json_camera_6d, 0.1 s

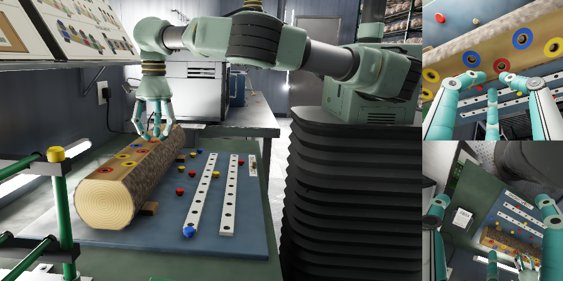R 135 -284 1035, -2 97 26, -10 26 -96, 142, tips 0 -82 147, 71 41 147, -71 41 147. L -143 -17 780, -2 97 25, -4 -25 97, 26, tips 0 21 146, 18 -10 146, -18 -10 147. Base. Camera 331, 2 -97 -26
{"right": {"position": [0.135, -0.284, 1.035], "rotation": [0.995, 0.041, -0.089, -0.097, 0.257, -0.962], "gripper": 0.142, "thumb": [0.000, -0.082, 0.147], "index": [0.071, 0.041, 0.147], "middle": [-0.071, 0.041, 0.147]}, "left": {"position": [-0.143, -0.017, 0.780], "rotation": [-0.999, -0.009, -0.040, -0.036, -0.253, 0.967], "gripper": 0.026, "thumb": [0.000, 0.021, 0.146], "index": [0.018, -0.010, 0.146], "middle": [-0.018, -0.010, 0.147]}, "base": [0.000, 0.000, 0.000]}

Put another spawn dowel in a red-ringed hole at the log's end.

{"right": {"position": [0.135, -0.284, 1.035], "rotation": [0.995, 0.041, -0.089, -0.097, 0.257, -0.961], "gripper": 0.142, "thumb": [0.000, -0.082, 0.147], "index": [0.071, 0.041, 0.147], "middle": [-0.071, 0.041, 0.147]}, "left": {"position": [-0.080, -0.019, 0.804], "rotation": [-0.992, 0.014, -0.124, -0.123, -0.253, 0.960], "gripper": 0.026, "thumb": [0.000, 0.021, 0.147], "index": [0.019, -0.010, 0.147], "middle": [-0.018, -0.010, 0.147]}, "base": [0.000, 0.000, 0.000]}
